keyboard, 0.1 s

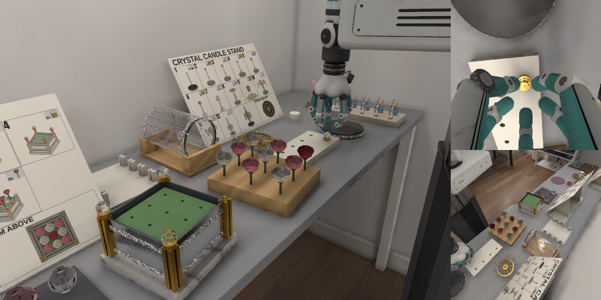R 300 355 963, 0 100 0, -19 0 -98, 34, tips 0 -25 146, 24 -8 147, 15 20 147, -14 20 147, -23 -7 147. Base. Camera 431, -1 41 91, 100 3 0

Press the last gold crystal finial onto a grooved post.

> f6 q3
